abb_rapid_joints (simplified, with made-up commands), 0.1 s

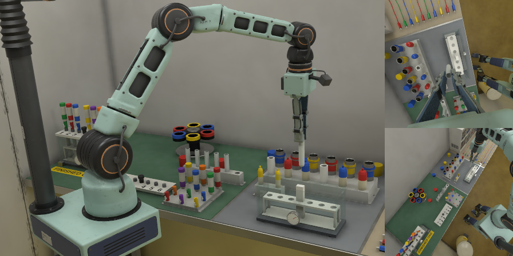R joints 6 33 -21 76 12 74 47, 558 -187 1119, -1 0 -100, -96 -27 1, 15. Torso joints 408. Base. Camera -589 -1055 1640, 62 72 -32, 74 -67 -7
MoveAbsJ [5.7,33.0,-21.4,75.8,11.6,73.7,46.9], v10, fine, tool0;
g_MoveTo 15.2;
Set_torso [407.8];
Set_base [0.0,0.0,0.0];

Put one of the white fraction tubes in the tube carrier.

MoveAbsJ [11.2,35.1,-21.7,72.3,12.4,75.2,41.6], v400, fine, tool0;
g_MoveTo 13.1;
Set_base [0.1,0.0,0.0];
